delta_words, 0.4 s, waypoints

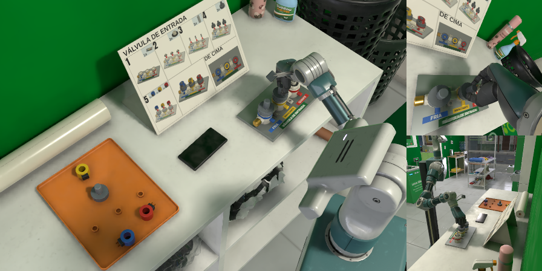R 253 1119 996, -1 100 3, -23 -3 97, 12, tips 16 27 125, 16 63 126, 7 45 69, -10 41 62, -22 41 57. Base. Camera 2127, 0 81 58, 100 -1 0

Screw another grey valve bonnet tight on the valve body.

R close 10t485507499i514493499m500500500l500500500 B500500500
